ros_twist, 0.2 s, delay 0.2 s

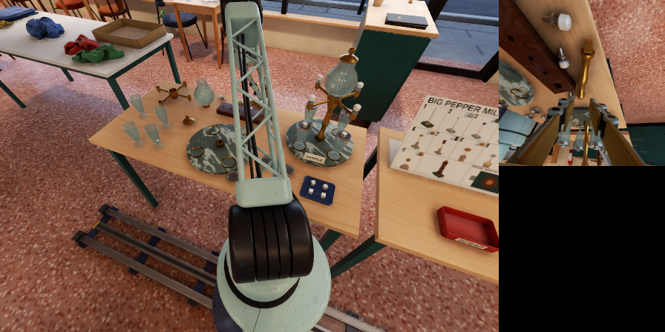R 316 -805 105, -61 36 -71, -51 -86 0, 37. Base. Camera 9 140 727, 24 -58 -78, -93 -38 0

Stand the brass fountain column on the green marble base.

twist: {linear: {x: 0.000, y: 0.000, z: 0.000}, angular: {x: 0.00, y: 0.00, z: 0.00}}
gripper: {position: 0.037}
cmd_vel: {linear: {x: 0.000, y: 0.000}, angular: {z: 0.00}}
